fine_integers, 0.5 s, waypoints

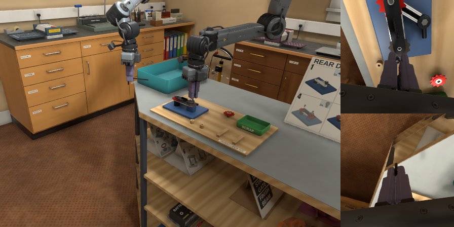R 490 -225 992, 1 0 -100, -86 -51 -1, 4. L 386 49 965, 0 0 -100, -93 36 0, 9. Base. Camera 1254 641 1409, -69 -56 -46, -65 76 4
48981,-22483,99186,-27296,15496,-101,430,38640,4949,96455,-17770,25862,-1,876,0,0,0

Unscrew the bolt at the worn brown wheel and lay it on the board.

48995,-22482,99195,-27299,15498,-103,0,42024,10212,96549,-5591,30924,34,425,2,-3,1
